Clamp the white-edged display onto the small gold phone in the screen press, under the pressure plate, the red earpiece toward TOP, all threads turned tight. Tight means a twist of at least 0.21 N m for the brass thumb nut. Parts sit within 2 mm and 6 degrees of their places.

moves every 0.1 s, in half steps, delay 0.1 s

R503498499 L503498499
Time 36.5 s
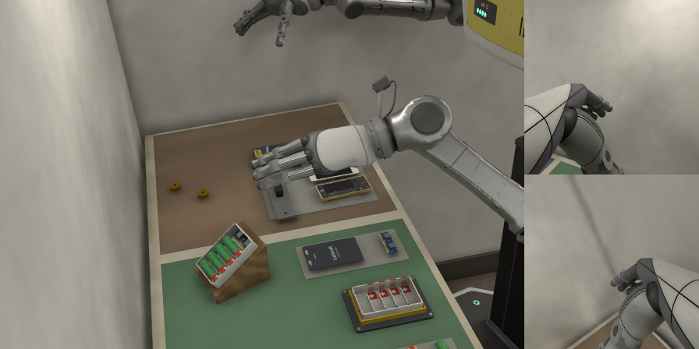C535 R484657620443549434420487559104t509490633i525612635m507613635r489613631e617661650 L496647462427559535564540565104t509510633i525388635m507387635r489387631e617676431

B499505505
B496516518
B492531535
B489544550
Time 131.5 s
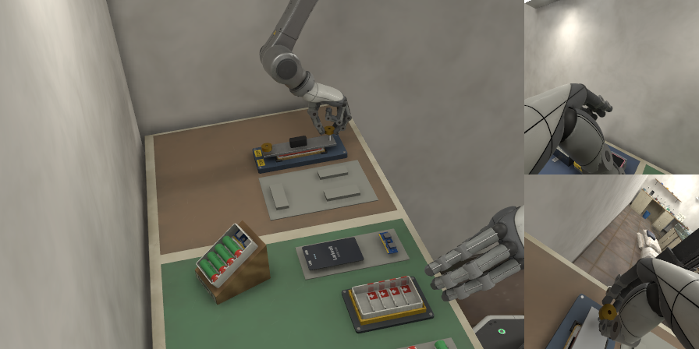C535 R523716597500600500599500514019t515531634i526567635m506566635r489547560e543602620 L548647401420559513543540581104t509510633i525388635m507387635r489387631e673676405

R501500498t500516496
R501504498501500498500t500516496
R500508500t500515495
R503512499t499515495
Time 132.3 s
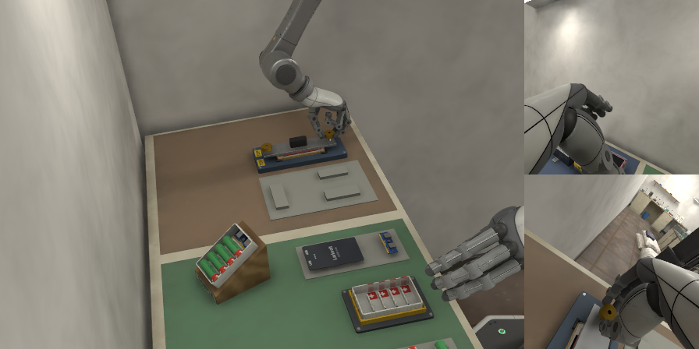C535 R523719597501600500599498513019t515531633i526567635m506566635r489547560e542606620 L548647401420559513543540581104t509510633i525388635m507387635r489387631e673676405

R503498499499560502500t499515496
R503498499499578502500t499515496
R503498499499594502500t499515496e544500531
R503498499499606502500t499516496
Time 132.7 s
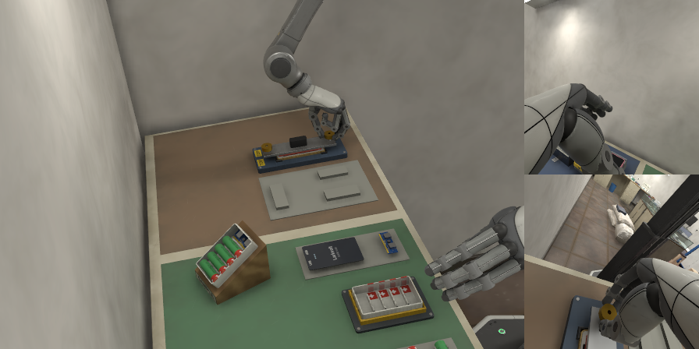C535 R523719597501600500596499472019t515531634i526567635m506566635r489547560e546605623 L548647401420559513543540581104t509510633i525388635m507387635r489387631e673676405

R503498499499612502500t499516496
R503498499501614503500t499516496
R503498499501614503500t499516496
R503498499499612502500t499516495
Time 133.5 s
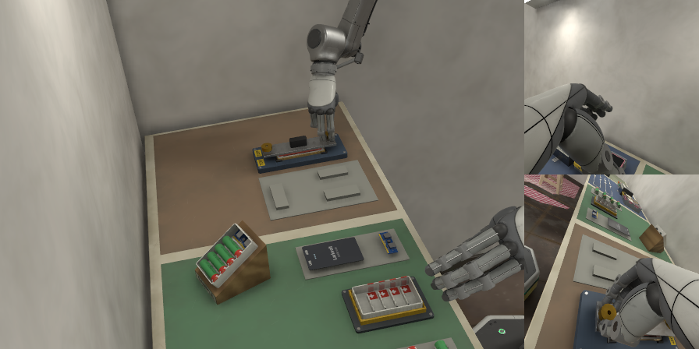C535 R522719597501600500465501406019t515531634i526566635m506565635r489547560e578602639 L548647401420559513543540581104t509510633i525388635m507387635r489387631e673676405

R504498498501612503500t499516496
R504498498501612503500t499516495e616584493
R504498498501614503500t499516495
R504498498501614503500t499515495e581614463
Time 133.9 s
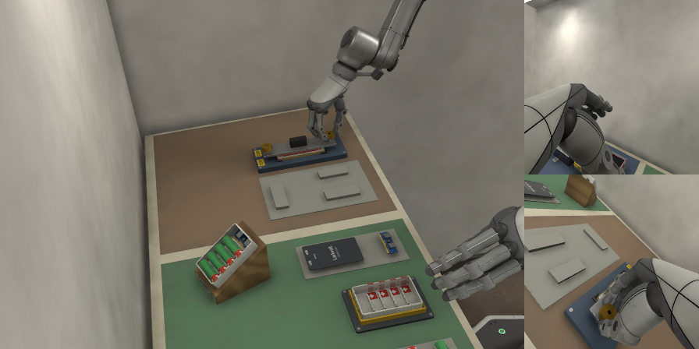C535 R522719597501600500407501463019t515531634i526567635m506566635r489547560e603614642 L548647401420559513543540581104t509510633i525388635m507387635r489387631e673676405

R504498498502612501500t498515495
R502498497502610501500t499511497i499492498m500495498
R502498497503598499500t499504499i500497499m500498499e509622431
R502498497503578499500t500500501i500501500m500501500
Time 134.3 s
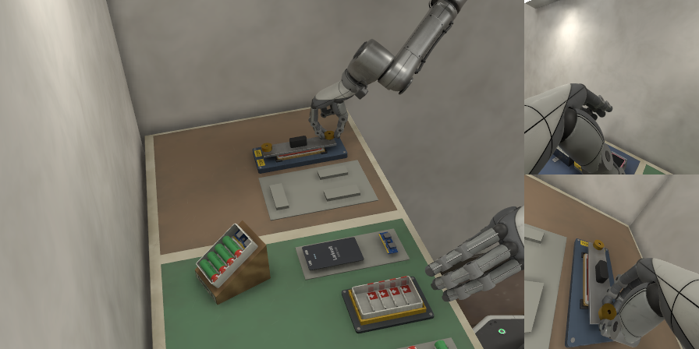C535 R523719597500600499410501544019t515531634i526567635m506566635r489547560e616639632 L548647401420559513543540581104t509510633i525388635m507387635r489387631e673676405

R502498497503546499500t500499500
Ri499501500m500501500
R502498497502502501500t500499499i500501500m500501500
Rt500498500i500503500m500503500
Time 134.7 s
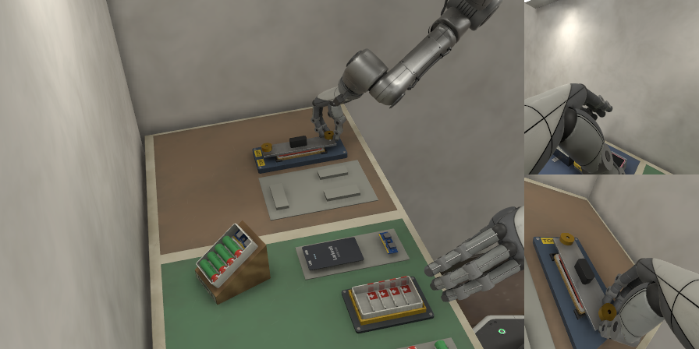C535 R523719597501600499433501574023t515529634i526569635m506568635r489547560e616652623 L548647401420559513543540581104t509510633i525388635m507387635r489387631e673676405

Rt499494500i500508500m500509500r500499503
Rt499496500m500508500r500499506
Rt500498500i499504500m500505500r500499506
Rr500499506
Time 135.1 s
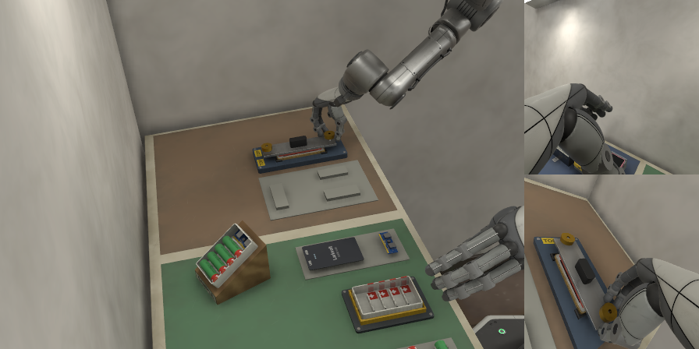C535 R523719597500600500432500574034t514525634i526575635m506575635r489546563e615652623 L548647401420559513543540581104t509510633i525388635m507387635r489387631e673676405

Rr500498505
hold
Rr500499502
hold
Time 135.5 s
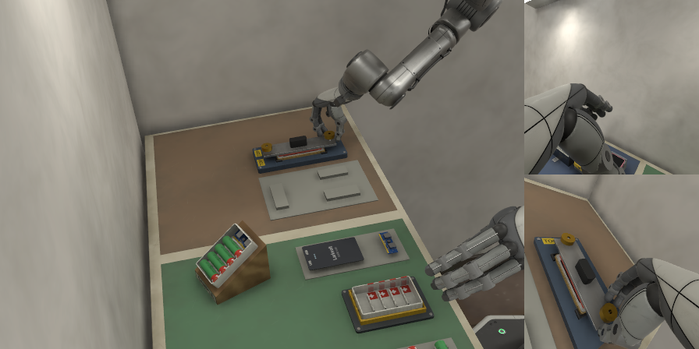C535 R523719597500600500432500574035t514525634i525576635m506576635r489544571e615652623 L548647401420559513543540581104t509510633i525388635m507387635r489387631e673676405

Rr500500501
R500498500500484500500e499476518
R498496499500452500500
R499496502500420500500e501404564
R502496501500398500500
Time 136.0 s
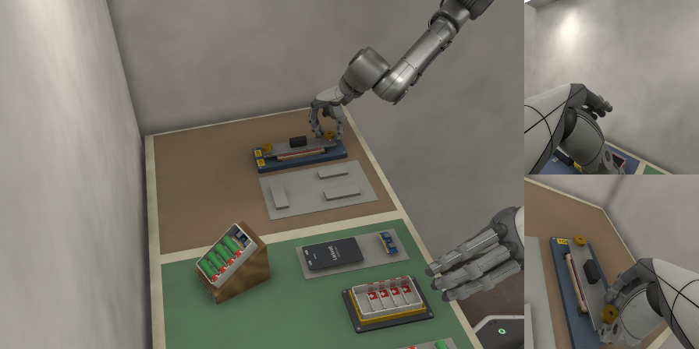C535 R522719597500600500417500556035t514525634i525576635m506576635r489544571e615647627 L548647400420559513543540581104t509510633i525388635m507387635r489387631e673676405

R504496500499386502500e468368565
R504496498497382501500
R504498498498382499500
R504498498498382499500
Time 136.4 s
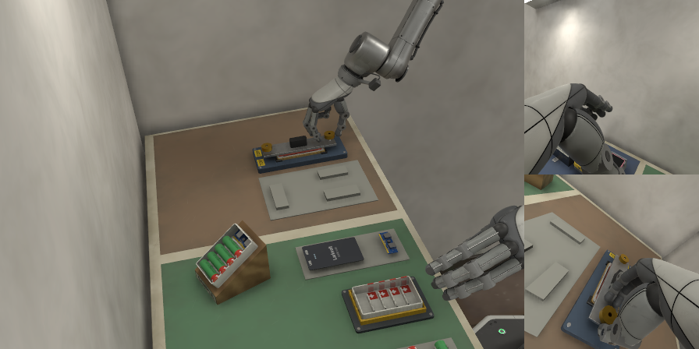C535 R522719596500600501403500477035t514525634i525576635m506576635r489544571e608621640 L549647401420559513543541581104t509510633i525388635m507387635r489387631e673676405

R504496500497382501500
R504496500497382498500
R504496500498382499500e375460476
R503496502498382499500
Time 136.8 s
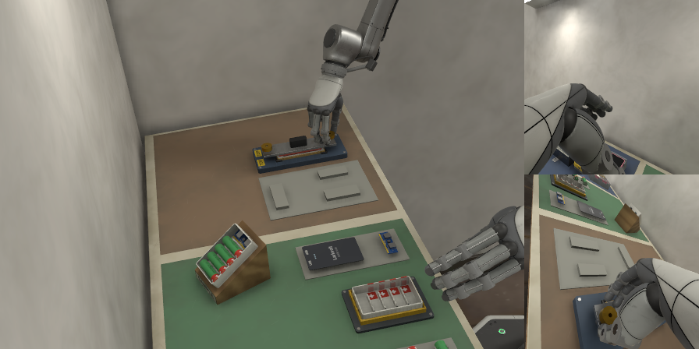C535 R522719596499600500454500411035t514525634i525576635m506576635r489544571e586604641 L548647401420559513543540581104t509510633i525388635m507387635r489387631e673676405

R505496503499380497500
R503494502501380498500e399506455
R503494502501382498500t500499500i500497500m500497500
R502496504502382497500i500495500m500495500
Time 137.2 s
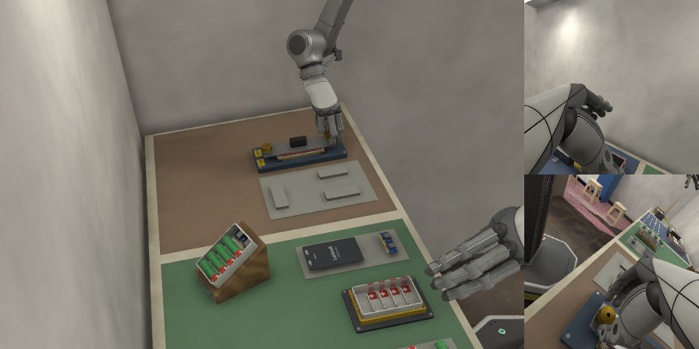C535 R523719596499600499539500408035t514525634i525576635m506576635r489544571e563602634 L548647401420559513543540581104t509510633i525388635m507387635r489387631e673676405

R502496504502382497500i500495500
R502496504501382498500i500495500m500495500
R502496504503392499500i500495500m500495500
R501496503503408499500i500495500m500495500
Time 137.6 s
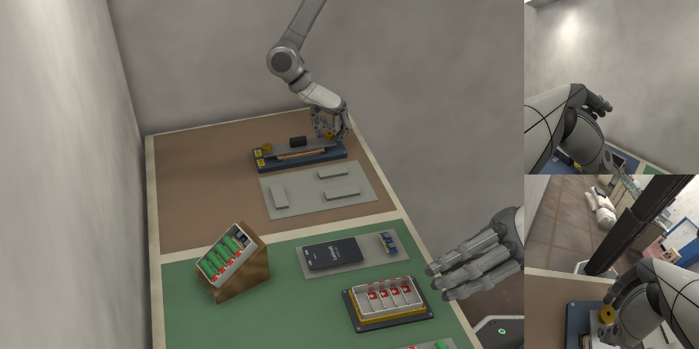C535 R523719596499600499595500469030t514524634i525570635m506570635r489544571e549605625 L548647401420559513543540581104t509510633i525388635m507387635r489387631e673676405

R502496501503432499500i500495500m500495500
R502496501501458498500i500495500m500495500
Ri500500499m500495500
R500498500500504500500t500501500i500498499m500499499
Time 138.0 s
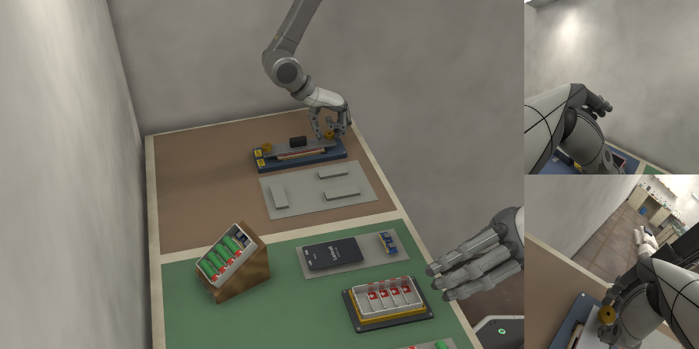C535 R524719597500600499599500512025t514524634i526566636m506564636r489544571e543605620 L548647400420559513543540581104t509510633i525388635m507387635r489387631e673676405

R500498500502528501500t500506500i499496499m500498499r500500499
R501498498502554501500t501512498i499492498m500495497r500500497
R501500498500578500500t501517496i498490497m500492496
R501498498500600500500t501515496i499490497m500492496r500500497
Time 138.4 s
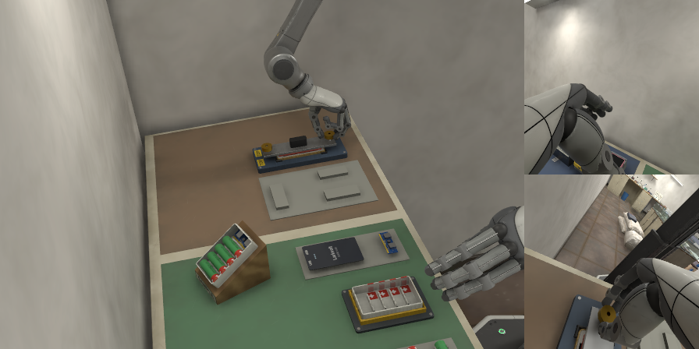C535 R523719597500600500599500484020t515528634i526565636m507564635r489544570e544605622 L548647401420559513543540581104t509510633i525388635m507387635r489387631e673676405

R501498498499612502500t501515496i498489497m500490497r500500497
R501498498499616502500t501515496r500500497
R501498498499618502500t501515496m499491497r500500497e575486546
R501500498499618502500t501516496r500500497
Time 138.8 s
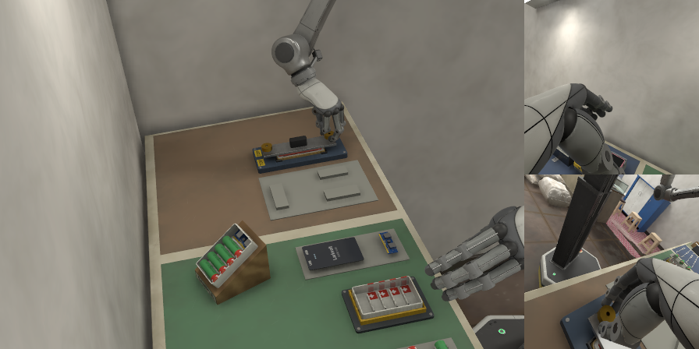C535 R523719596501600500556500417019t515528634i526564636m507563636r489544566e554603628 L548647401420559513543540581104t509510633i525388635m507387635r489387631e674676405

R500500500501618503500t501517496r500501497
R502500501501618503500t501517496m500493497r500501497
R502500501501618503500t501517496
R502500501501618503500t501517496r500501498
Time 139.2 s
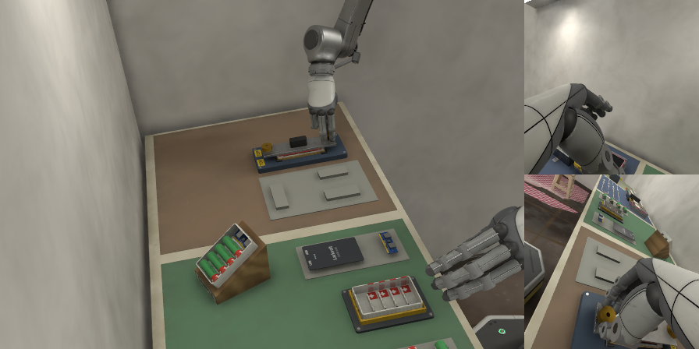C535 R522719596501600500472501404019t515528634i525563636m507562635r489545562e572601638 L548647401420559513543540581104t509510633i525388635m507387635r489387631e673676405

R504500500501618503500t501518496
R504500500501616503500t501518495r499501499
R504500500501616503500t501518495r499501499e624598488
R504500500501618503500t501517496
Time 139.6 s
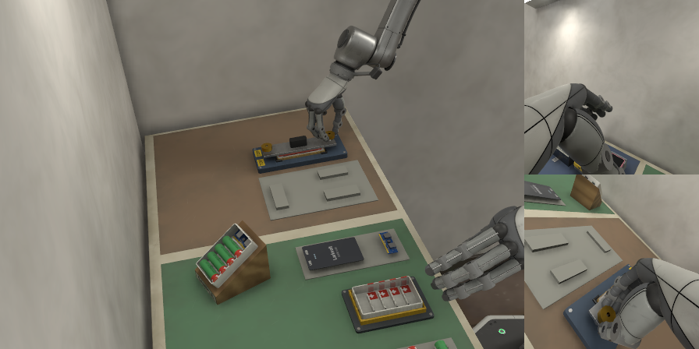C535 R522719597501600499409501459019t515528634i525563636m507563635r489546561e598610642 L548647401420559513543540581104t509510633i525388635m507387635r489387631e673676405

R505500499502618504500t501517496e586632451
R505498499502618501500t501517496
R505500496502610501500t501508498i499495498m500496498
R505500496503594499500t500499500i500499500m500499500e501618426
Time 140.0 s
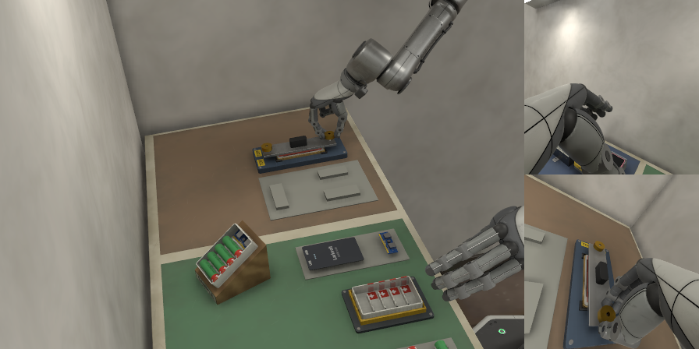C535 R522719598500600499409501542019t515528634i526564636m507563636r488546560e616636633 L548647401420559513543540581104t509510633i525388635m507387635r489387631e673676405

R505498496503566499500i500501500m500500499
R503500495503532499500t500499500m500500499
R503500495t500499500m500500499
R503498495500500500500t500499500i500501500m499500500
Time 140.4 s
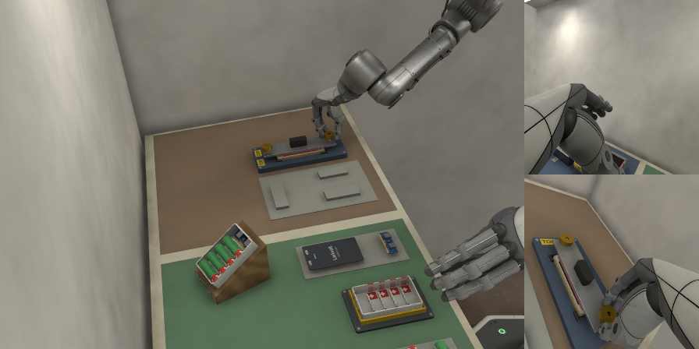C535 R522719597500600500433500574023t515526634i526565636m507565635r488546560e616653622 L548647401420559513543540581104t509510633i525388635m507387635r489387631e673676405

Rt499496500i499505500m500504500r500500501
Rt499494500i500511499m500511500r500498505
Rt499496500i499512498m500513499r501497507
Rt500499500i500506499m500508499r501497507
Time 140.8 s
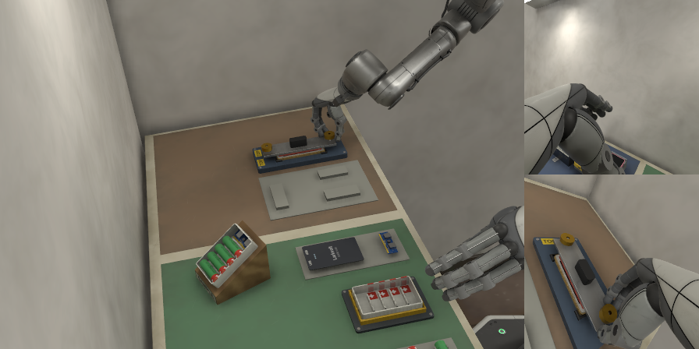C535 R522719597500600500433500574035t514522634i525573636m507573635r489545563e616653622 L548647401420559513543540581104t509510633i525388635m507387635r489387631e673676405

R502496501500482500500t500502500i500501500m500501500r500499506
R502498501500452500500t500503500r500500504e505440545
R503498499499420502500t501503500
R503498499499398502500m500499500r500500501e491376574
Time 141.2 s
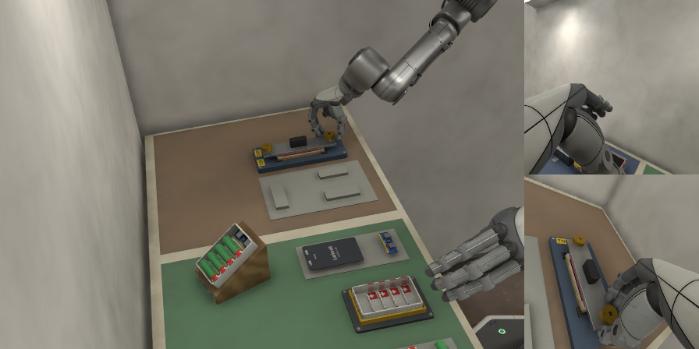C535 R522719597501600500417500556037t514524634i525576635m507577635r489543570e616648626 L548647400420559513543540581104t509510633i525388635m507387635r489387631e673676405

R503496499499386502500r500500501
R504498498498382499500
R504498498498380499500
R504496498497382501500
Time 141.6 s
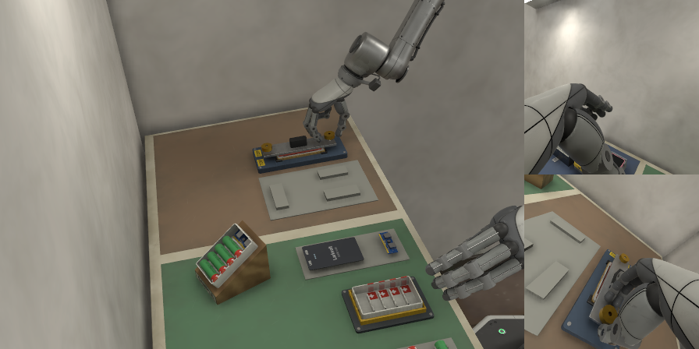C535 R522720597501600501403501477035t514525634i525576635m507576635r489543571e609622639 L549647401420559513543541581104t509510633i525388635m507387635r489387631e673676405

R504496498496382500500
R505496499498382499500
R504496500498382499500e368460474
R504496500499382497500
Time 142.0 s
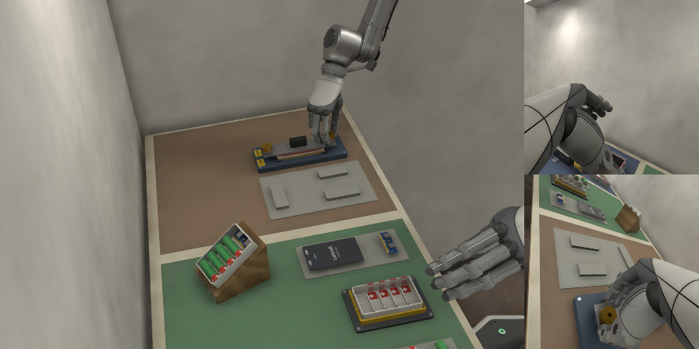C535 R522720596499600501455500411035t514525634i525576635m507576635r489543571e585604641 L548647401420559513543540581104t509510633i525388635m507387635r489387631e673676405

R503496502499382497500
R503494502499380497500
R503496502501382498500t500499500i500498500m500497500
R504496505501382498500i500496500m500495500
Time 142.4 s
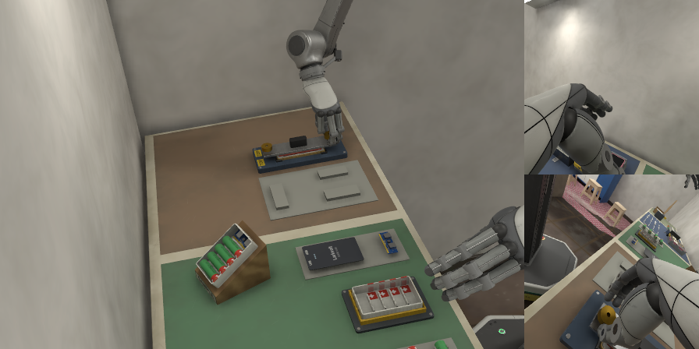C535 R523720596499600499539500408035t514525634i525576635m507576635r489543571e562601633 L548647401420559513543540581104t509510633i525388635m507387635r489387631e673676404

R504496505502382497500
R503496502504382498500i500496500m500495500
R502496501503390499500i500496500m500495500
R501496503501408498500i500496500m500495500
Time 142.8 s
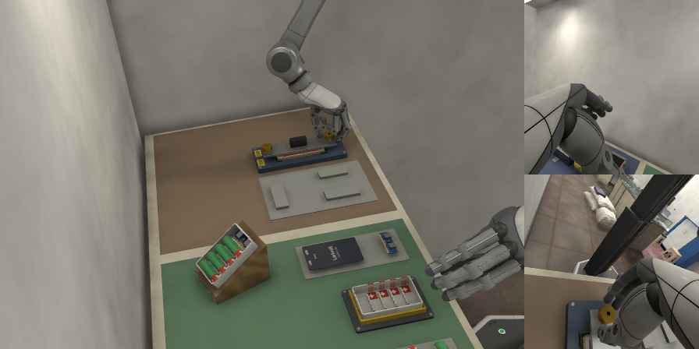C535 R523720596499600499595501469031t514524634i525571635m507570635r489543571e548604624 L548647401420559513543540581104t509510633i525388635m507387635r489387631e673676405

R501496503501432498500i500496500m500495500
R503498502503456499500i500496500m500495500
R502498501503482499500i500496500m500499500
R502498501501504498500t500503500i500499500m500499499
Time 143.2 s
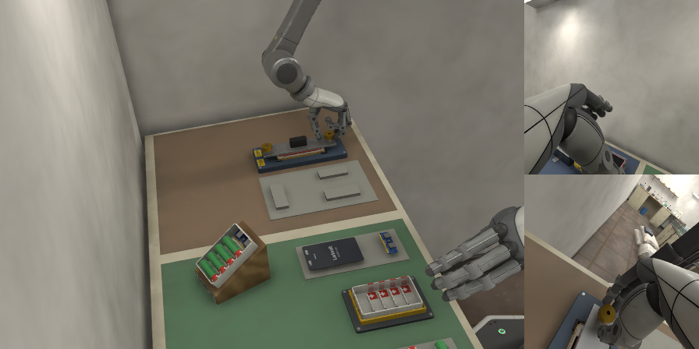C535 R523719597500600500599500512026t514524634i526567635m507565636r489543571e542604620 L548647401420559513543540581104t509510633i525388635m507387635r489387631e673677405

R501498498500530500500t501509499i499498499m500497498r500500499
R501498498500554500500t501514497i499495498m500494497r500500497
R503498499500578500500t501516496i499493498m499492497e529508522
R503498499499600502500t501514497m499492497r500500497
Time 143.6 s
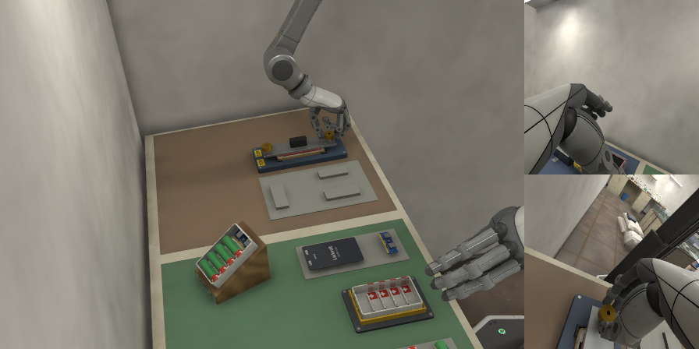C535 R523719596501600500599499484020t515529633i525566635m507565635r489543569e544605621 L548647401420559513543540581104t509510633i525388635m507387635r489387631e673677405

R504498498501612503500t501514497i499492498m499490497r500500497
R503498499501616503500t501515497i499492498r500500497
R501498498499618502500t501516496r500500497
R501498498499620502500t501517496r500501497e580490546
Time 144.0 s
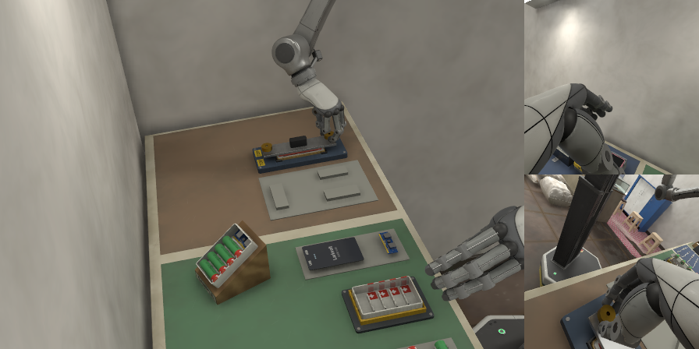C535 R523719596501600501556500417019t515529634i526565635m506563635r489543566e553603628 L548647401420559513543540581104t509510633i525388635m507387635r489387631e673677404

R503500499499618502500t501517496r500501497
R503500499499618502500t501517496r500501497
R503500499501618503500t501517495m500493497
R504500500501618503500t501517495r500501498
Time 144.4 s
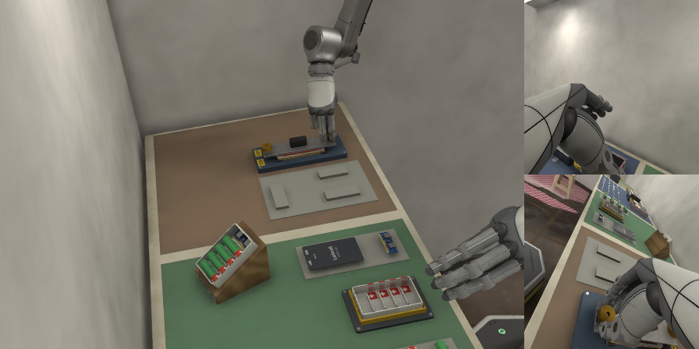C535 R522719596502600500473501404019t515528634i526564635m506562635r489544562e571601637 L548647401420559513543540581104t509510633i525388635m507387635r489387631e673677404

R504498500501618503500t501517495
R504498500501618503500t501517495r500502499
R505500499501620503500t501517496e635608486
R505498499501620503500t501517496
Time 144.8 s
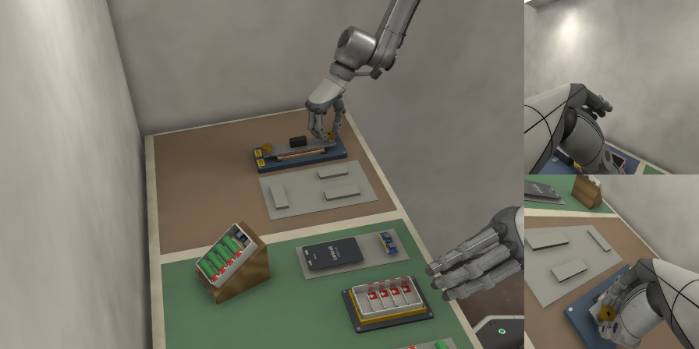C535 R522719597501600500409501458019t515529634i526564635m507563635r489546560e598610642 L548647401420559513543540581104t509510633i525388635m507387635r489387631e673677404

R504498498501618503500t501517496e589636446
R504500498501618503500t501516495
R503500495502610501500t500508498i499496499m500496498e523636423
R503498495503594499500t500499500i500499500m500499500
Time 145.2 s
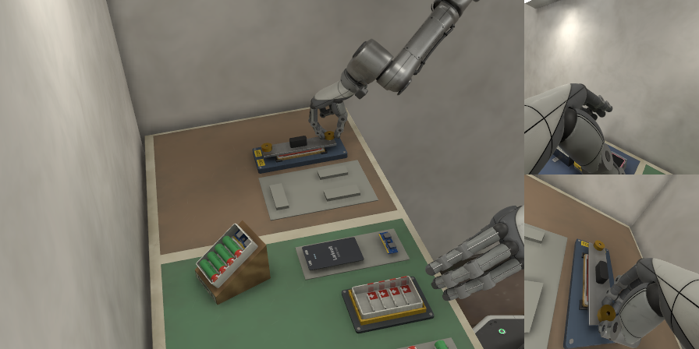C535 R522719598500600499410501543019t515529634i526565635m507564635r489547560e617637632 L549647401420559513543540581104t509510633i525388635m507387635r489387631e673676405

R503498495503566499500i500501500m500500499
R503498495502532501500m500501500
Rt500499500i500501500
Ri500501500m500500499
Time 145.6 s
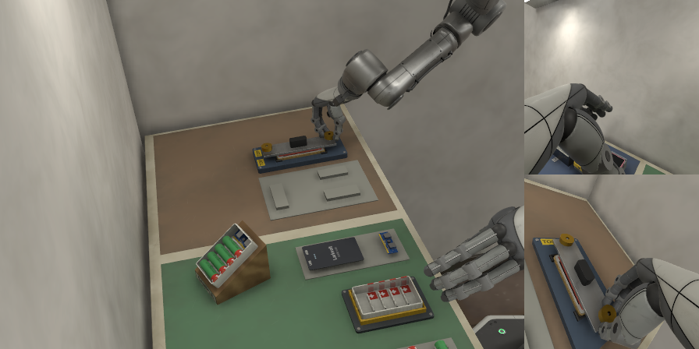C535 R522719597500600500433500574023t515527634i526566636m507566636r489547560e617655621 L548647401420559513543540581104t509510633i525388635m507387635r489387631e673676405

Rt499496500i500505500m500504500
Rt499495500i500511499m500510499r500498505
R501498498t499497500m500512499r500497507
Rt500499500i500505500m500507500r500497507
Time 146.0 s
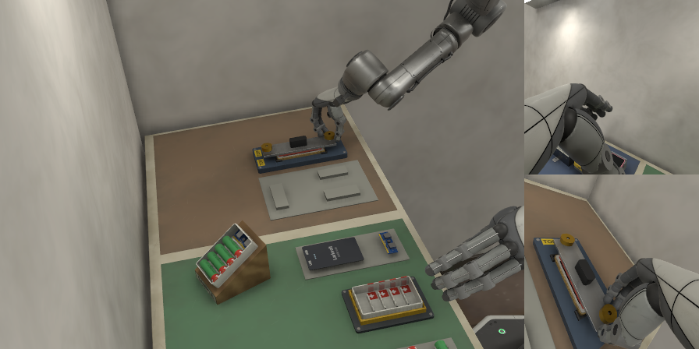C535 R522719597500600500433500574034t514523634i526574635m507573635r489545563e617655620 L548647401420559513543540581104t509510633i525388635m507387635r489387631e673676405

R502498501500482500500t500502500m500501500r500499506
R502498501500452500500r500500504e505440545
R503498499500422500500t500502500i500499500
R503498499498398499500
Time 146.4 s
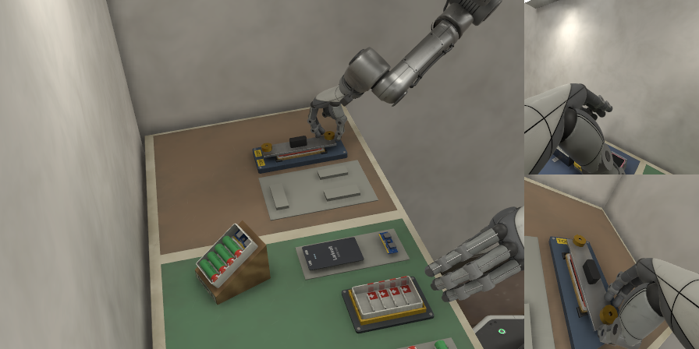C535 R522720597500600500417500556036t514524634i526577635m507577635r489543570e617650624 L548647400420559513543540581104t509510633i525388635m507387635r489387631e673676405

R503498499498384499500r500500501e466362575
R504496498497382501500
R504496498497382501500
R504496498497382501500
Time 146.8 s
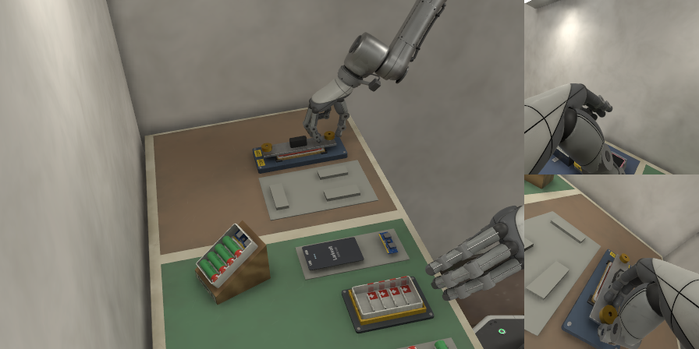C535 R522720596501600501403501477035t514525634i526576635m507577635r489544571e610623639 L548647401420559513543540581104t509510633i525388635m507387635r489387631e673676405

R504498498497382501500
R505496499497382498500e365432488
R504496500499382497500
R503496502499382497500
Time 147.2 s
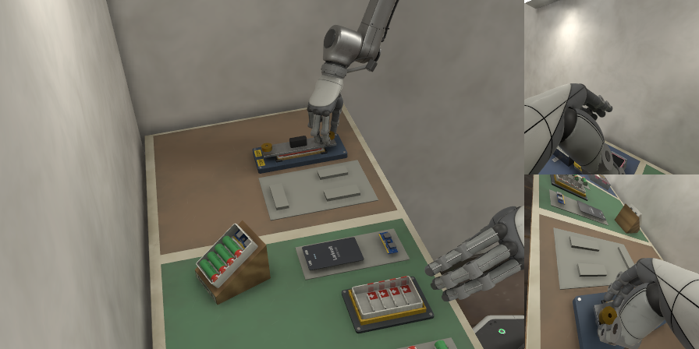C535 R523720596499600501455500411035t514525634i526576635m507577635r489544571e585604641 L548647401420559513543540581104t509510633i525388635m507387635r489387631e673676405

R503496502499382497500
R503494502499382497500
R502494504501382498500i500497500m500497500
R504494505501382498500i500495500m500496500
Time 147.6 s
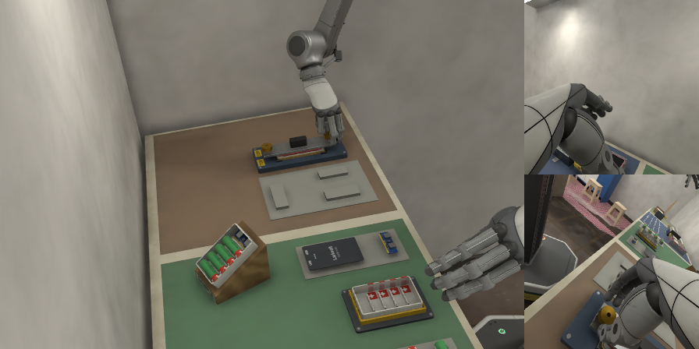C535 R523720596499600500539500408035t514525634i526576635m507576635r489544571e562601633 L548647401420559513543540581104t509510633i525388635m507387635r489387631e673676405

R504496505502382497500m500496500
R503496502502382497500i500495500m500496500
R501496503501392498500i500495500m500496500
R501496503503408499500i500495500m500496500
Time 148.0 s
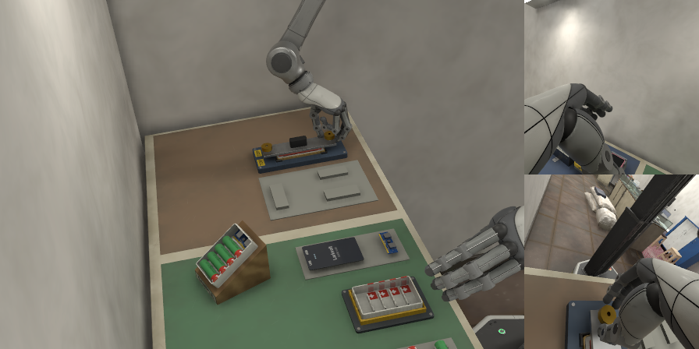C535 R523720596499600499595500469029t514525634i526570635m507571635r489544571e548604624 L548647401420559513543540581104t509510633i525388635m507387635r489387631e673676405

R502496501503432499500i500495500m500496500
R500496500503458499500i500495500m500496500
R500498500501482498500i500494500m500496500
R502498501500504500500i499499499m500496500
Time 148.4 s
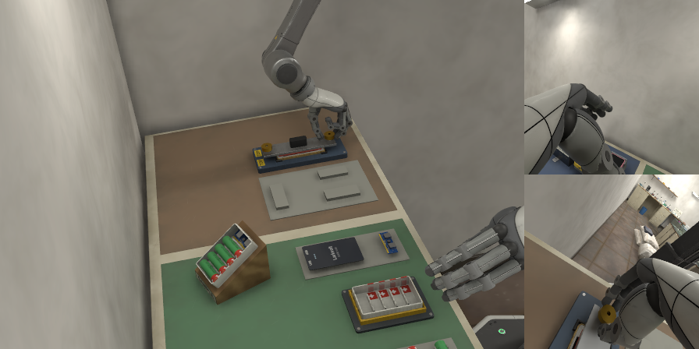C535 R523719597500600500599500512025t514525634i526566636m507566635r489544571e542604620 L548647401420559513543540581104t509510633i525388635m507387635r489387631e673676405

R501498498500528500500t500503500i499497499m500499500
R499498497500554500500t501509499i498495498m500498499r500500498
R501500498500578500500t501515497i498491498m499495497r500500497
R502500497499600502500t501517496i498490497m499492496r500500497
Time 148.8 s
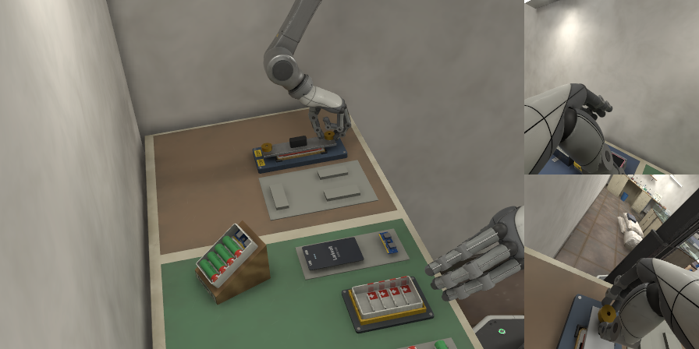C535 R523719597501600500599499484021t515528634i526565636m507566635r489544570e544605621 L548647401420559513543540581104t509510633i525388635m507387635r489387631e673676405

R502498497499612502500t501515496r500500497
R501498498499616502500t501517495i498488496m500492497r500500497e561490542
R501498498499618502500t501517495r500500497
R501498498499618502500t501517495r500500497
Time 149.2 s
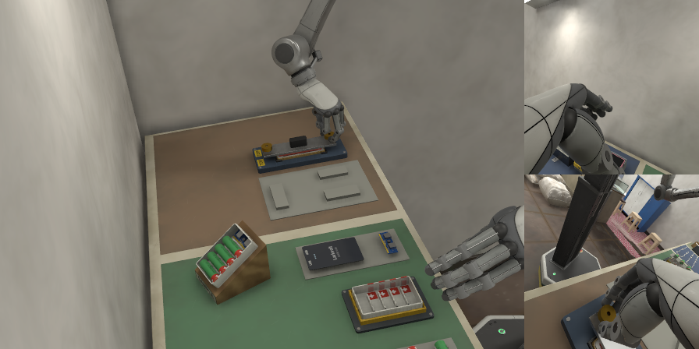C535 R523719596501600500556500417019t515529634i526564636m507564635r489544566e553603628 L548647401420559513543540581104t509510633i525388635m507387635r489387631e673676405

R501500498501618503500t501518495r500501497
R501500498501618503500t501518496m500494498r500501497
R503498499501618503500t501518496i498490497r500501497
R503498499501616503500t501519495r500501498
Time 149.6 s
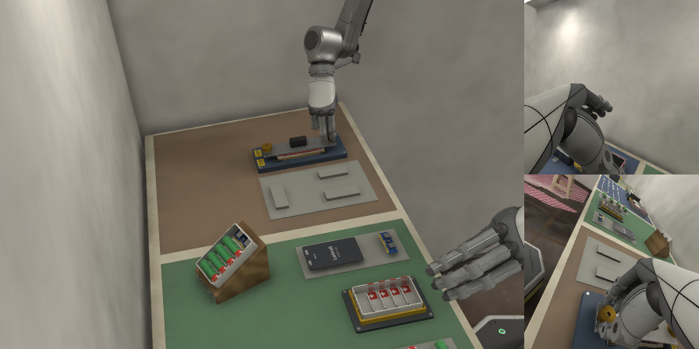C535 R522720596501600500472501404019t515528634i526563636m507563635r489545563e571600637 L548647401420559513543540581104t509510633i525388635m507387635r489387631e673676405

R503500499501616503500t501519495r500501498
R503500499501618503500t501519495r500502499
R503500499501618503500t501519495e640614484
R504500500501618503500t501519495
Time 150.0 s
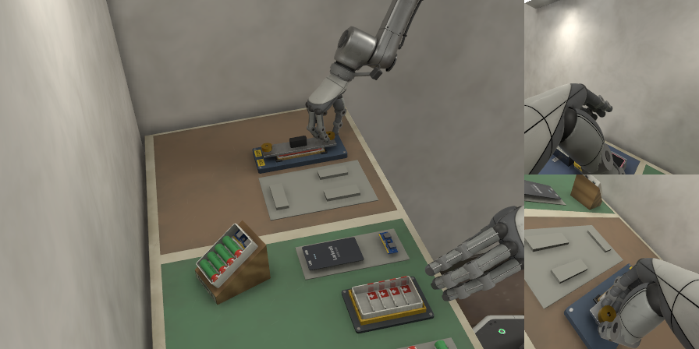C535 R522720597502600500409501459019t515528634i526563636m507564635r489546560e598611642 L548647401420559513543540581104t509510633i525388635m507387635r489387631e673676405

R503500499502618504500t501519495e592642441
R504500498503618502500t501518495
R504500498502610501500t500509498i499495498m500496499
R504500498502594501500t500499500i500499500m500499500e499618420
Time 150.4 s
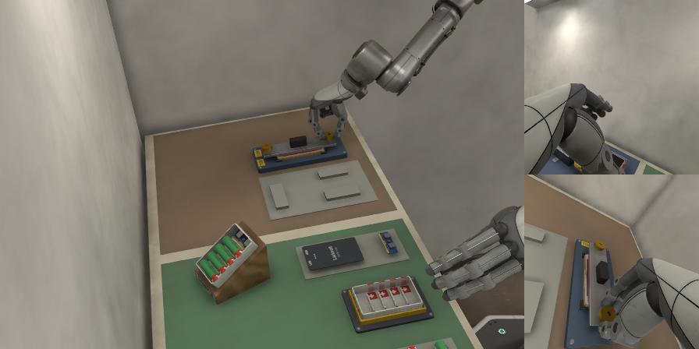C535 R522720597500600499410501543019t515528634i526563636m507565635r489547560e618639631 L548647401420559513543540581104t509510633i525388635m507387635r489387631e673676405

R503500495503566499500i500501500m500501500
R503498495503530499500t500499500
Rt500499500
R504498498500500500500t500498500i500501500m500500499
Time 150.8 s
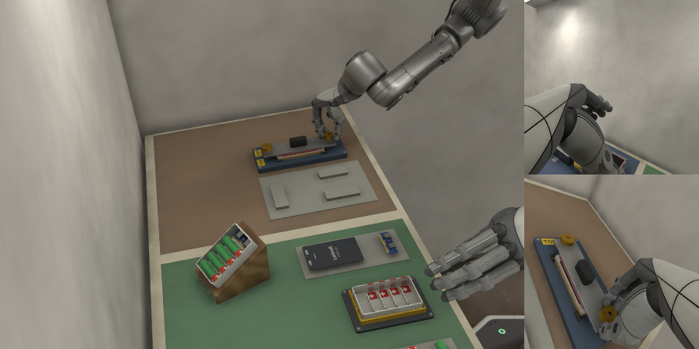C535 R522720597500600500432500574023t515527634i526565636m507567636r489547560e618656619 L548647401420559513543540581104t509510633i525388635m507387635r489387631e673676405

Rt499495500i499505500m500504499
Rt499494500i500512499m500510499r500498505
Rt499497500i499512498m499511499
Rt500501500i500507499m500506500r500499506
